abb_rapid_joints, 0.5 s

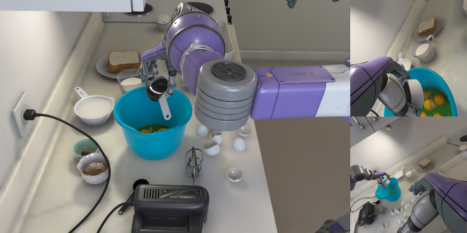R joints 78 63 -26 136 -76 73 -93, 324 -81 1284, -27 78 -57, 96 15 -24, 96, tips 15 -12 123, 21 106 124, 4 106 125, -13 107 122. L joints 114 60 -97 103 -114 72 -133, 529 288 1094, -10 13 -99, -99 -4 9, 56, tips 15 -10 125, 24 -80 125, 6 -81 125, -10 -43 56. Torso joints 503. Camera -75 879 1659, 53 -57 -62, -73 -68 0
T_ROB_R: MoveAbsJ [78.4,63.4,-25.5,135.5,-75.9,73.1,-92.6], vmax, fine, tool0;
T_ROB_R: g_MoveTo 96.0;
T_ROB_R: Set_thumb [15.0,-12.1,123.1];
T_ROB_R: Set_index [21.1,105.6,124.2];
T_ROB_R: Set_middle [4.0,106.3,125.3];
T_ROB_R: Set_ring [-12.5,106.7,121.6];
T_ROB_L: MoveAbsJ [114.2,60.1,-97.2,103.4,-113.9,72.3,-132.9], vmax, fine, tool0;
T_ROB_L: g_MoveTo 56.0;
T_ROB_L: Set_thumb [14.8,-9.6,124.8];
T_ROB_L: Set_index [23.6,-79.7,125.1];
T_ROB_L: Set_middle [5.8,-81.3,125.4];
T_ROB_L: Set_ring [-10.1,-43.4,55.8];
Set_torso [503.2];

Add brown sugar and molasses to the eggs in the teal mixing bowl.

T_ROB_R: Set_thumb [14.9,-12.0,123.1];
T_ROB_L: MoveAbsJ [111.8,64.8,-93.5,99.3,-102.5,64.3,-139.5], vmax, fine, tool0;
T_ROB_L: g_MoveTo 41.1;
T_ROB_L: Set_thumb [14.8,-22.5,123.9];
T_ROB_L: Set_index [23.6,-74.6,125.2];
T_ROB_L: Set_middle [6.0,-74.8,124.3];
T_ROB_L: Set_ring [-10.1,-43.5,55.8];
